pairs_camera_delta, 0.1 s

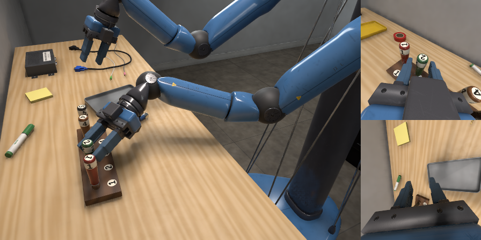R -283 -197 854, -45 80 40, 68 2 73, 43. L -205 70 618, -56 72 -41, -80 -34 49, 42. Camera 490, 1 -83 -56

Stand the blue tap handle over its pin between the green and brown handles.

R: position x=+0 y=+0 z=+0 | L: position x=+4 y=-7 z=+3 rotation rx=+0.1 ry=+0.0 rz=-0.1
